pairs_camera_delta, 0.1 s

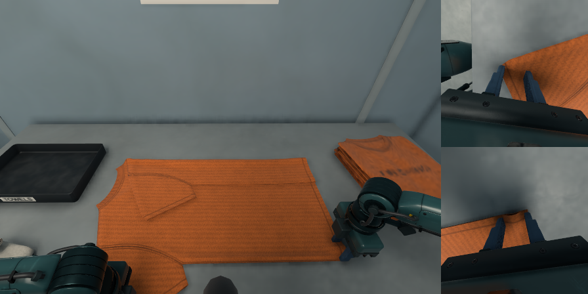R 307 256 552, 0 77 64, 1 64 -77, 37. L -203 344 447, 0 77 64, -1 -64 77, 37. Base. Head 0 40. Camera 1365, 0 -77 -64

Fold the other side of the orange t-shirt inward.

R: position x=+0 y=+3 z=+1 rotation rx=-0.5 ry=-0.1 rz=+0.0 grip=-3 | L: position x=+0 y=+2 z=+2 rotation rx=-0.2 ry=+0.0 rz=+0.0 grip=-1
